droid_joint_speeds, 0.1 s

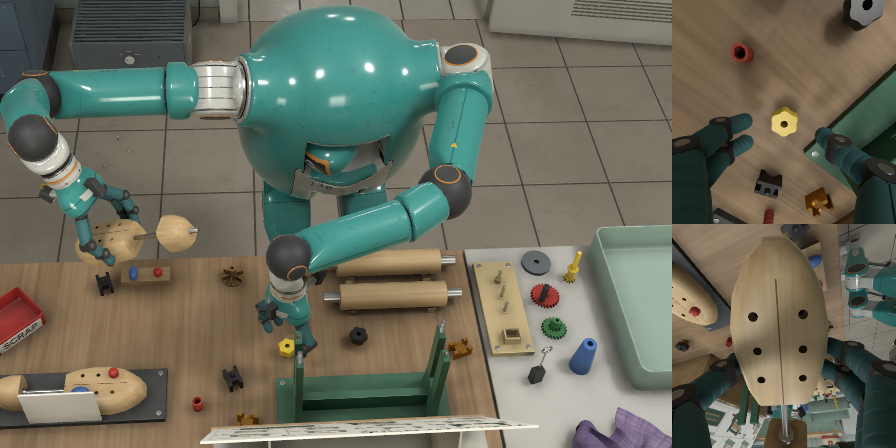R joints -15 86 71 108 -59 99 45, 351 -433 204, 19 43 -88, -91 41 0, 69, tips 0 -45 145, 12 43 146, -12 39 146. L joints 124 10 -75 59 -86 91 107, 495 -163 59, -2 0 -100, 84 54 -2, 60, tips 0 39 146, 12 -38 147, -12 -38 146. Torso joints 368. Base. Camera 1357 -287 1408, -63 14 -77, 17 98 5

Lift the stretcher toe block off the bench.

[0.00, 0.00, 0.00, 0.00, 0.00, 0.00, 0.00, 0.57, 0.000, 0.000, 0.000, 0.000, 0.000, 0.000, 0.000, 0.000, 0.000, -0.04, 0.00, -0.02, 0.01, -0.03, -0.04, 0.00, 0.54, 0.000, -0.030, 0.000, 0.000, 0.035, 0.000, 0.000, 0.027, 0.000, 0.000, 0.000, 0.000, 0.00]
